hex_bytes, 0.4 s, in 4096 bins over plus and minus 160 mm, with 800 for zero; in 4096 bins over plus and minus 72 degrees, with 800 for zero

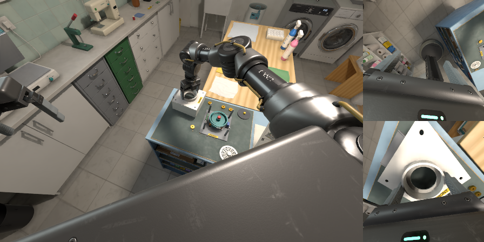R 53 625 592, 0 100 0, 87 0 49, 96. L -386 292 174, 0 100 0, 94 0 34, 110. Base. Head -20 58. Camera 744, 0 85 53, 100 0 0

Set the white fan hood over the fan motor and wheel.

6C78774317FB800917382800800800800800800000800800800800800
